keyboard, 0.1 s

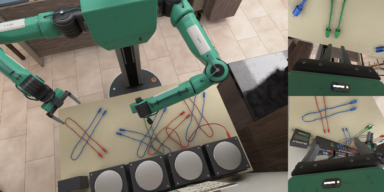R -398 840 291, 43 87 -25, 51 0 86, 110. L -76 1019 399, -18 86 47, -93 0 -36, 26. Base. Camera 1098, -4 91 40, 100 4 0

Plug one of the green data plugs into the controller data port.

L> d1 f7 s1
